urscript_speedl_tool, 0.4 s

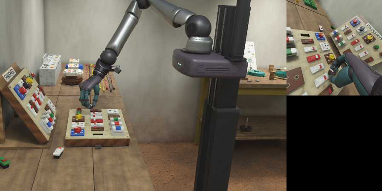R -216 467 1382, 0 100 0, -70 0 -72, 19, tips 15 28 124, 24 61 126, 7 61 125, -10 43 56, -22 42 51. Base. Camera 559, 2 28 96, 100 -6 0

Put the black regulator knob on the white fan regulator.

speedl(in_tool([0.032, 0.042, -0.001, 0.00, 0.00, 0.72]), a=5)
rq_move(244)
set_thumb([0.000, 0.000, 0.000])
set_index([0.000, 0.000, 0.000])
set_middle([0.000, 0.000, 0.000])
set_ring([0.000, 0.000, 0.000])
set_little([0.000, 0.000, 0.000])
set_base([0.000, 0.000, 0.000])
